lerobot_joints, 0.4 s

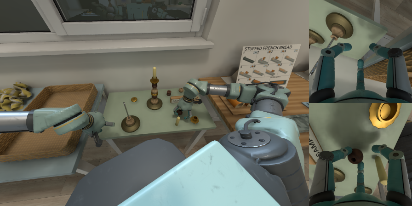R joints 42 76 -59 120 -138 93 67, 374 -401 747, 8 1 -100, -62 79 -4, 51, tips 0 -32 147, 34 20 147, -24 14 146. L joints 102 28 -114 129 -143 76 -151, 455 55 852, 40 -19 -90, -41 84 -36, 50, tips 0 33 147, 29 -17 147, -29 -16 147. Torso joints 284. Base. Head -29 48. Camera 94 -40 1318, 59 -32 -74, -48 -88 0
{"right_j1.pos": 42.2, "right_j2.pos": 75.8, "right_j3.pos": -59.2, "right_j4.pos": 119.6, "right_j5.pos": -137.7, "right_j6.pos": 92.6, "right_j7.pos": 66.7, "right_grip.pos": 36, "right_thumb_x.pos": 0.0, "right_thumb_y.pos": -32.1, "right_thumb_z.pos": 146.6, "right_index_x.pos": 34.3, "right_index_y.pos": 19.8, "right_index_z.pos": 146.8, "right_middle_x.pos": -24.4, "right_middle_y.pos": 14.5, "right_middle_z.pos": 146.4, "left_j1.pos": 102.2, "left_j2.pos": 27.5, "left_j3.pos": -114.4, "left_j4.pos": 129.1, "left_j5.pos": -142.9, "left_j6.pos": 75.7, "left_j7.pos": -150.6, "left_grip.pos": 35, "left_thumb_x.pos": 0.0, "left_thumb_y.pos": 33.3, "left_thumb_z.pos": 146.7, "left_index_x.pos": 28.5, "left_index_y.pos": -16.9, "left_index_z.pos": 146.9, "left_middle_x.pos": -28.5, "left_middle_y.pos": -16.3, "left_middle_z.pos": 146.8, "t1.pos": 284.4, "forward.pos": 0.0, "left.pos": 0.0, "turn_left.pos": 0.0, "pan.pos": -28.7, "tilt.pos": 47.8}

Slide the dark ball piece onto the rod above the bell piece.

{"right_j1.pos": 58.3, "right_j2.pos": 68.8, "right_j3.pos": -59.2, "right_j4.pos": 124.6, "right_j5.pos": -139.2, "right_j6.pos": 114.1, "right_j7.pos": 57.4, "right_grip.pos": 25, "right_thumb_x.pos": 0.0, "right_thumb_y.pos": -26.1, "right_thumb_z.pos": 144.9, "right_index_x.pos": 34.6, "right_index_y.pos": 19.9, "right_index_z.pos": 146.8, "right_middle_x.pos": -19.6, "right_middle_y.pos": 7.3, "right_middle_z.pos": 143.9, "left_j1.pos": 102.1, "left_j2.pos": 27.6, "left_j3.pos": -114.4, "left_j4.pos": 129.0, "left_j5.pos": -142.9, "left_j6.pos": 75.6, "left_j7.pos": -150.7, "left_grip.pos": 35, "left_thumb_x.pos": 0.0, "left_thumb_y.pos": 33.8, "left_thumb_z.pos": 146.8, "left_index_x.pos": 29.1, "left_index_y.pos": -17.7, "left_index_z.pos": 146.7, "left_middle_x.pos": -28.9, "left_middle_y.pos": -16.5, "left_middle_z.pos": 146.8, "t1.pos": 284.4, "forward.pos": 0.1, "left.pos": 0.1, "turn_left.pos": 0.0, "pan.pos": -28.6, "tilt.pos": 47.8}
